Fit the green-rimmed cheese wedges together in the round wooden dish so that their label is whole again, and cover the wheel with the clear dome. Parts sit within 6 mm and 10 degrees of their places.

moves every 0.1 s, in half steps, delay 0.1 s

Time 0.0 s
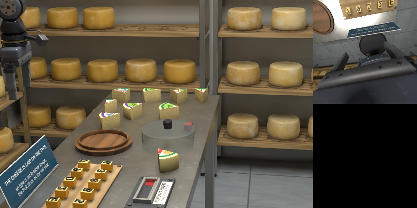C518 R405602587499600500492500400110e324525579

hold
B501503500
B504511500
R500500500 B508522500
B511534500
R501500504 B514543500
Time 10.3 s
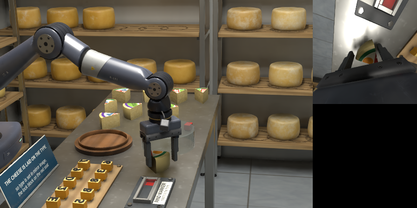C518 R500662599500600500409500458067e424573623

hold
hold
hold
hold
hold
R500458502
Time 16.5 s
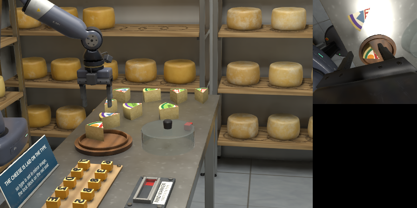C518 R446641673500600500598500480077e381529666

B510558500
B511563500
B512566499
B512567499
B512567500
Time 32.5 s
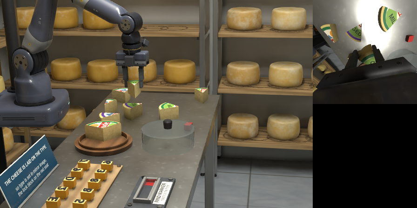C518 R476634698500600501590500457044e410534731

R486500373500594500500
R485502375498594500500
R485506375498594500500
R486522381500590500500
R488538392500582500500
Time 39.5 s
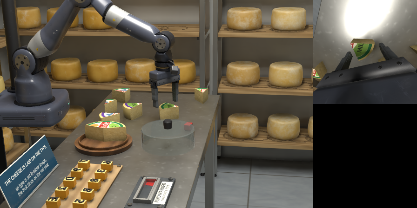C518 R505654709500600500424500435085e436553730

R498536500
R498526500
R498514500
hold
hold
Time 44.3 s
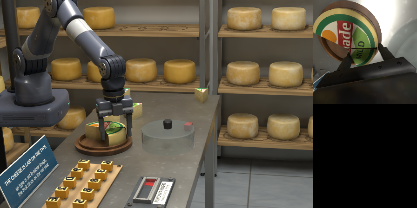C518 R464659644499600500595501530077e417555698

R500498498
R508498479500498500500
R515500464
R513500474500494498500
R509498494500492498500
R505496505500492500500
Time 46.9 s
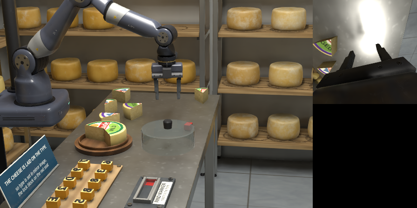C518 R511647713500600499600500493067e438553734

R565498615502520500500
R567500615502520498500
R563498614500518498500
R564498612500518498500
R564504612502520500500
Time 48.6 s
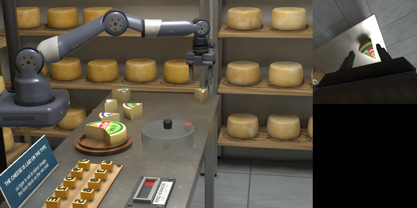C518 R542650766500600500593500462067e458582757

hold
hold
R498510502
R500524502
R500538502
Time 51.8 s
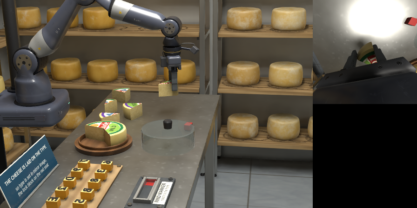C518 R509642717500600500499500400050e434549735

R427498394500572500500
R428496397500572500500
R426496396500572500500
R426498396500572502500
R428498397500570502500
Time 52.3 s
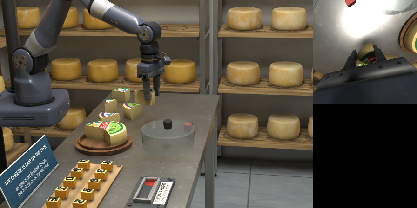C518 R489641688500600500436500423050e423544724

R429498395500572500500
R429498395500572500500
R428498397500572500500
R428498398500570500500
R426498396500572500500
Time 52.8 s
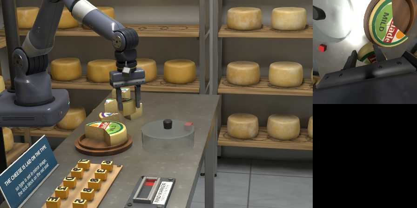C518 R472641663500600501403500474050e416544714

R426500396500572500500
R428504398500570502500
R433506404498566502500
R447510425498552500500
R465510450498534500500
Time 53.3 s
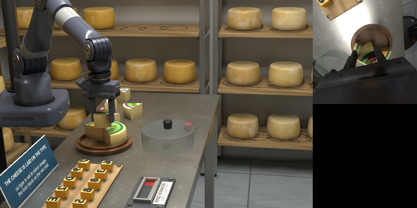C518 R452643635500600501409500540050e409550698

R484506479500516500500
R495500495500506500500
R500498502
hold
hold
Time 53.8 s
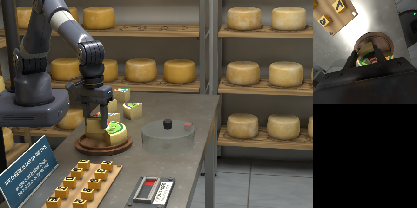C518 R450644632500600500412500547050e408551696

hold
R501498504
hold
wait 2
R502514502
R504532503
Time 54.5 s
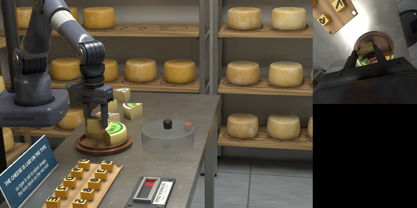C518 R451644632500600500412500547050e408551696

R505546505
R505548507
R503546507
R501538504500500500510
R500524502
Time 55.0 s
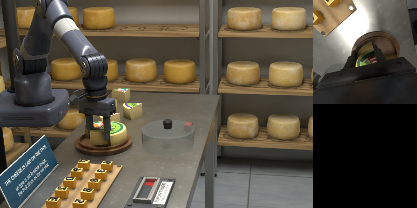C518 R452657633500600500412500547050e411556693

hold
hold
hold
R502498500
R504498499500498500500
R506498499500494500500
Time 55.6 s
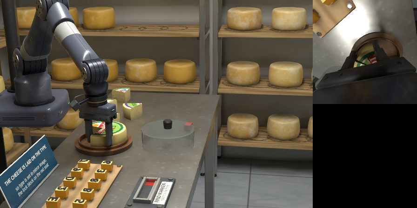C518 R453659633500600500412500547060e412557692

R506498499500492500500
R506498499500492500500
R506500501500492500500
R506500501500492500500
R506498501498492500500
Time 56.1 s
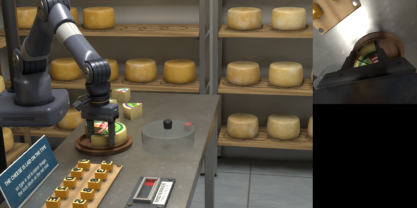C518 R454659632500600501409500541060e413558692

hold
R500498502500498500500
hold
hold
hold
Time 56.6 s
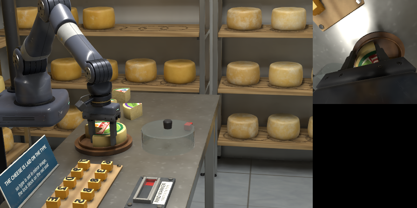C518 R455659632500600500407500538060e413558692

R496464501
R494434511500500500493
R496438554498496500500
R499462602500492500500
R498480626500488500500
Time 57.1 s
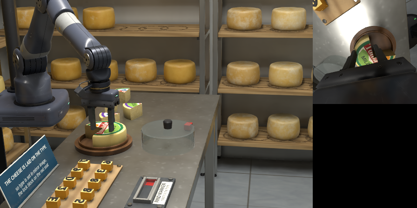C518 R454648643500600500406500535053e410548702

R497492634500488500500
R496498638500488500500
R496498636502488500500
R497498634502490500500
R498500636502490500500
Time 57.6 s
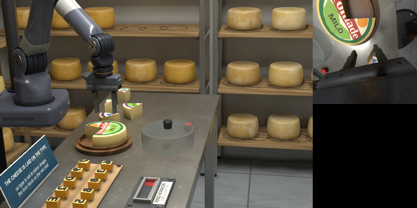C518 R454647676500600500403500525053e406536719

R499500634502488500500
R498500636502488498500
R499498634502488498500
R498500636502488500500
R498506636502488500500
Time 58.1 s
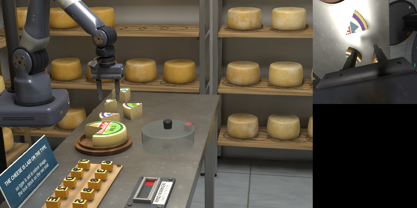C518 R453647716500600499401500514053e398528740

R498510626502490500500
R499514598502492500500
R500516563502494498500
R500510531
hold
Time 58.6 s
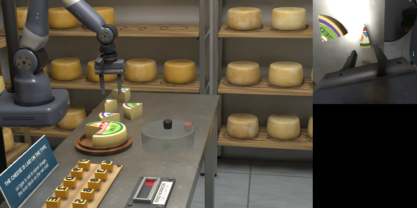C518 R452650738500600500400500507053e397528747

R500500500
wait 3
R500500498
hold
R500500498
hold
hold
R498512498
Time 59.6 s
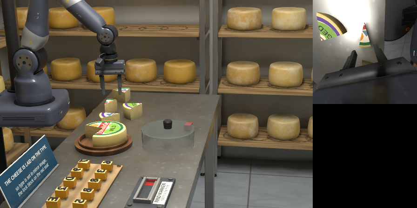C518 R453650738500600500400500507053e398528747

R498526498500498502500
R498538500
R500542500
R500538500
R500528500
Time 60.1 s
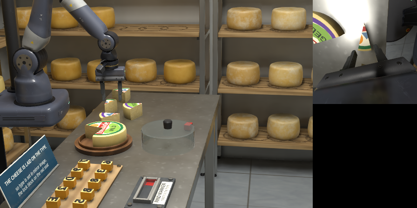C518 R452659738499600500400499506053e407531745

R498514500
hold
hold
R498498500500500500480
R500500500
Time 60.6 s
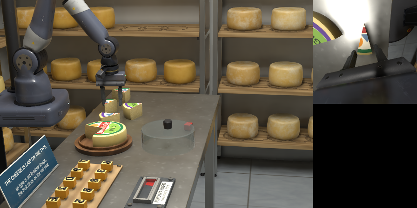C518 R452661738499600500400499506052e408531745

hold
hold
hold
hold
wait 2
R498458498
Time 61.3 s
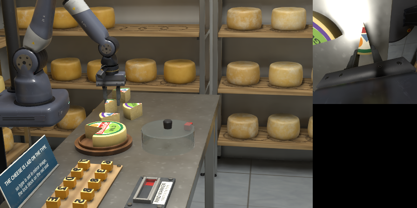C518 R453662738499600500400499506037e409532745

R497418493500498498500
R493408472500484498500
R486420444498468500500
R480450413498450502500
R477476390498438502500
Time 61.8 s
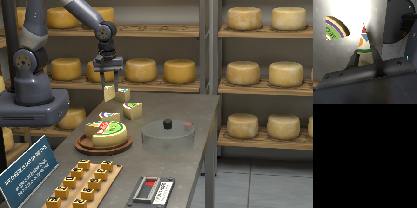C518 R451643730501600500401501489037e391526745

R475494379498432502500
R475500379498430500500
R474502381498432502500
R473502379498430502500
R474502381498432502500
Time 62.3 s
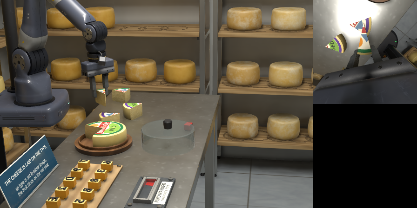C518 R444641698500600501426501433037e393528735

R474502381498430502500
R472502381498430502500
R474502381498432500500
R474506381498432500500
R476510392496436501500
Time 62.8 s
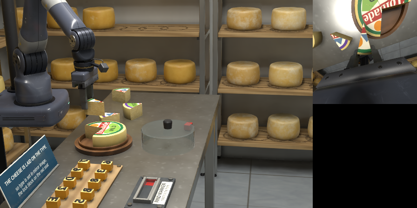C518 R437641666500600501482501402037e396534718

R481512417498452502500
R488512447498468500500
R495508475498484500500
R499502494
hold
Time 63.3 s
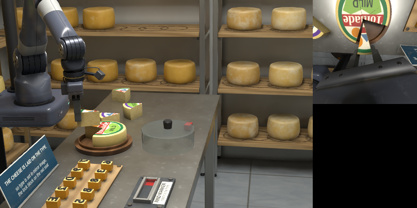C518 R433644650500600500514500401037e398538710

hold
hold
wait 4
R499516504
R503534505
R507548503
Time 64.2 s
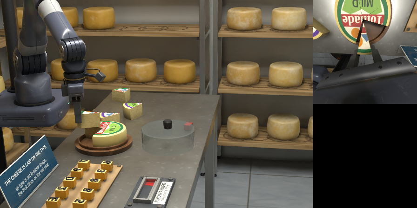C518 R434648651500600500514500401037e399539709

R508550502
R506546503
R502538502500500500511
R500522502
hold
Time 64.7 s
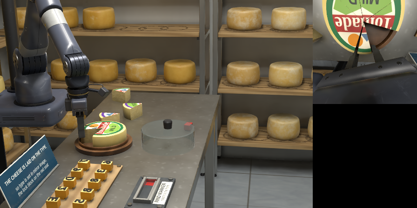C518 R435659651500600500514500401048e402543704

hold
hold
R499498504
R498500508
R500500510500504500500
R500498510500508500500
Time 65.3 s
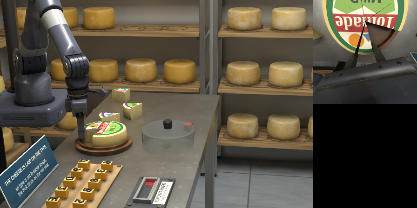C518 R435659652500600500513500401048e402543704

R500498508500508500500
R500498508500508500500
R500500508500510500500
R500500508500510500500
hold
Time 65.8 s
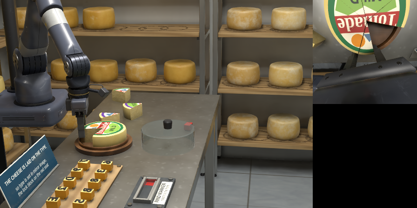C518 R435659654500600500504500400048e402542705

R500498502
hold
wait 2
R500466498
R501436504500496498540
R508438544500480498540
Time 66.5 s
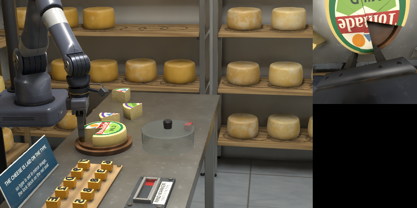C518 R436654654500600500504500400048e400539709

R515462591500462500540
R523482614500452502536
R524492621500448500500
R523498623500446500500
R523498625500446500500
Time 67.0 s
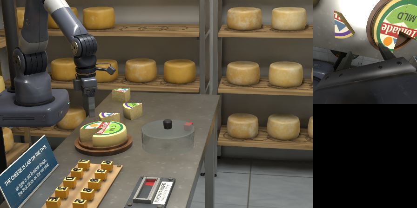C518 R441647680500600500541500409089e397531727

R523500625502446500500
R523500623502448500500
R523500623500448500500
R525500625500446498500
R525500625502446498500
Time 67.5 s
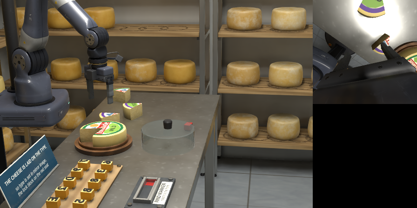C518 R447647713500600499580500440093e394527741

R523498625502446500500
R523500623502446500500
R525500623502448500500
R525500625502446500500
R523500623502448500500
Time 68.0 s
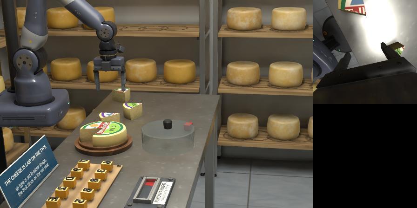C518 R453647746500600499599500486093e396527750

R524506621502448498500
R521512612502452498500
R518516587502462500500
R513516560502474500500
R507510528
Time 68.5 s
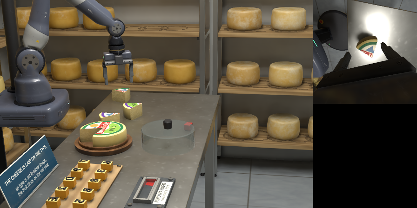C518 R458649772500600499597500526093e402529758

hold
R500500498502500500500
R500498498
hold
R498500498
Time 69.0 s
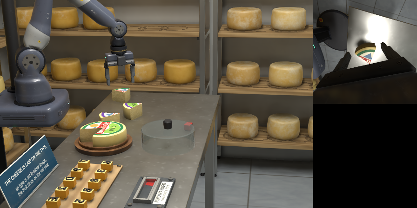C518 R459650776500600500595500531093e404530759

R497512495
R497526493
R497538493
R499542496
R498536498
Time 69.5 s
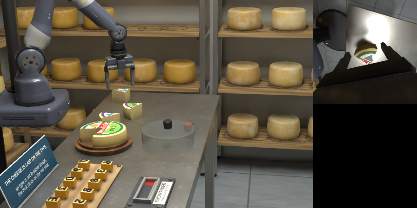C518 R458657775500600500595500530093e409532760

R498528500
R498514500
hold
hold
R500498498500498500480
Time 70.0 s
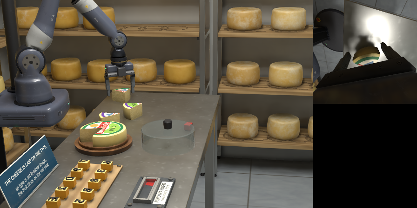C518 R458662775500600500595500530093e412534761

hold
hold
hold
hold
hold
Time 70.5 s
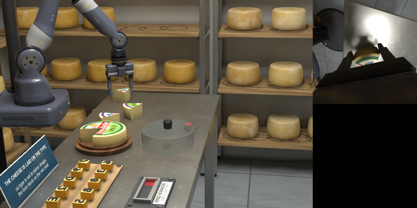C518 R458662775500600500595500531076e412534761

hold
hold
R498500498
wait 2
R498460498
R497418493500504498500
R494404470500526498500
R489414441500552500500
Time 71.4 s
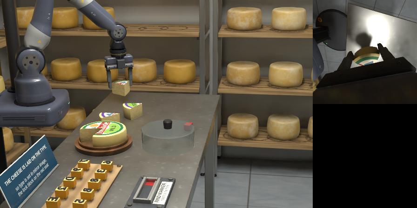C518 R458648772500600500597500524076e401529757

R486448414500576500500
R483480399500592500500
R484496393500596502500
R484500393500598502500
R482500393500598500500
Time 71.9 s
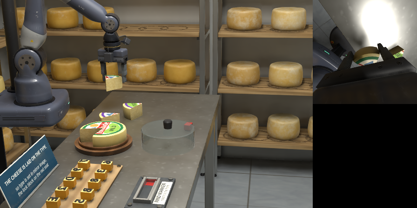C518 R454641747500600501584500446076e391526750

R481500388498600500500
R482500391498598500500
R482500391500600500500
R484500393500598500500
R484502391500598502500
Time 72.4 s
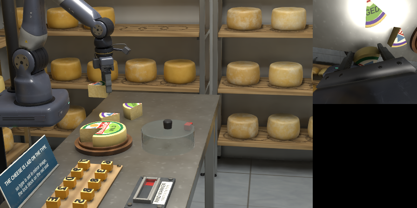C518 R449641718500600501507501400076e391526743

R482502391500598502500
R482500391500600500500
R482500393498598500500
R482500391498598502500
R482502391500598500500
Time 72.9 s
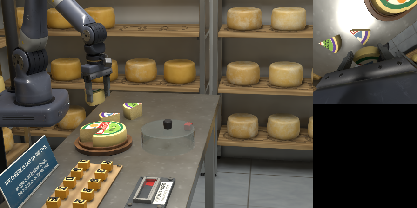C518 R445641692500600500431500428076e394528734

R482502395500598500500
R482500393500600500500
R482500393500598500500
R482500393500598500500
R484500395500598500500
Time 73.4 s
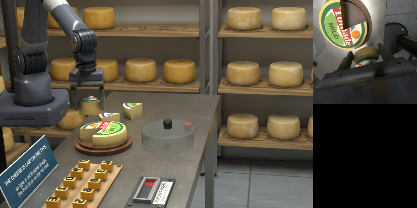C518 R440641661500600501402500520076e399535716

R484504395500596500500
R484508403498590500500
R486510424498572500500
R489510449500550500500
R496506477500524500500
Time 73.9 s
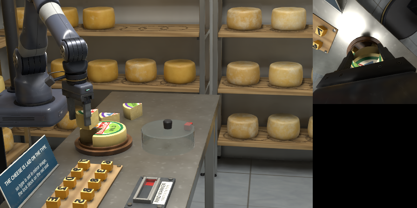C518 R436643639500600501438499578076e400542703

hold
R500498502498500500500
R500498502
R500500502
R502514502
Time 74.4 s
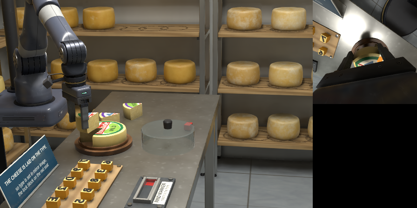C518 R436644637500600500443500582076e400544701

R503530505
R507542505
R507548507
R503544505
R502538502500500500507
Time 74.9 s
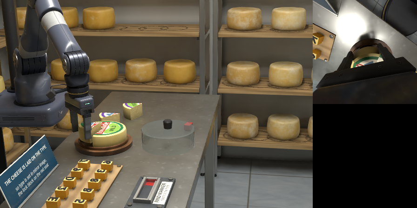C518 R438655638500600500443500582076e403548697

R500522502
hold
hold
R498498500
R493500497500502500500
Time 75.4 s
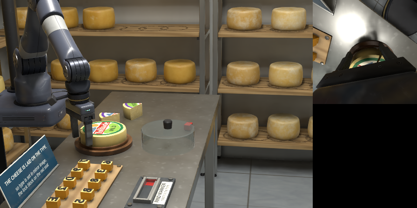C518 R438658638500600500443500582083e404549696

R487500493
hold
R496498499
hold
R500498500500500500482
hold
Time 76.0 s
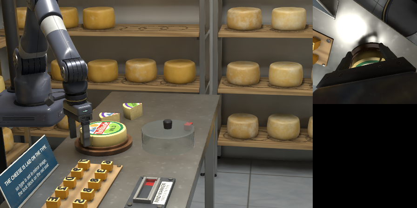C518 R436658637500600500444500583082e403549696

hold
hold
hold
hold
R501500504
R507500507
